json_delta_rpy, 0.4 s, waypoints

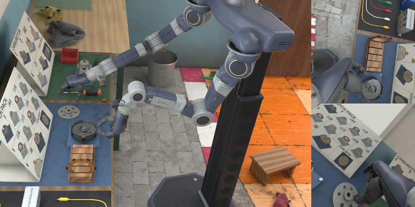R 661 -237 93, 39 -2 -92, 92 -4 40, 47, tips 15 4 124, 15 89 124, 6 44 74, -10 40 66, -21 39 60. L 565 62 135, 62 -57 -54, 12 -61 78, 13, tips 15 -33 124, 23 -60 125, 6 -61 126, -10 -40 66, -21 -39 59. Base. Camera 851 1349 1233, -30 -75 -59, -95 30 10

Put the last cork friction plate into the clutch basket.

{"right": {"position": {"x": -0.2, "y": 0.0, "z": 0.2}, "grip": 0.50, "thumb": {"thumb_x": 0.1, "thumb_y": 0.0, "thumb_z": 0.0}, "index": {"index_x": 0.0, "index_y": 0.1, "index_z": 0.0}, "middle": {"middle_x": 0.0, "middle_y": 0.0, "middle_z": -0.5}, "little": {"little_x": 0.2, "little_y": 0.0, "little_z": 0.1}}, "left": {"position": {"x": 25.6, "y": 75.5, "z": 19.2}, "rotation": {"roll": 22.6, "pitch": 1.8, "yaw": -9.3}, "thumb": {"thumb_x": 0.0, "thumb_y": 0.1, "thumb_z": 0.0}, "index": {"index_x": -0.1, "index_y": -0.3, "index_z": 0.0}, "middle": {"middle_x": 0.0, "middle_y": -0.6, "middle_z": -0.1}, "ring": {"ring_x": 0.0, "ring_y": 0.1, "ring_z": -0.5}, "little": {"little_x": 0.3, "little_y": 0.0, "little_z": 0.0}}}
